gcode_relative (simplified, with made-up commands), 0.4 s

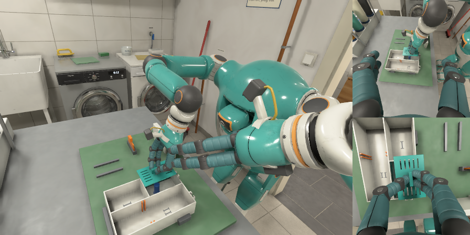R 504 59 113, 33 -7 -94, -3 -100 7, 3, tips 0 -11 145, 12 9 147, -12 9 146. L 482 241 324, 8 -80 -59, -100 -6 -4, 126, tips 0 75 145, 12 -74 147, -12 -74 147. Base. Camera 686 441 537, -46 -73 -50, -87 49 7

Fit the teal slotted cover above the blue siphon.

T1 G91 G1 X-8.4 Y16.0 Z-13.7 A0.0 B0.0 C0.0 S0.0
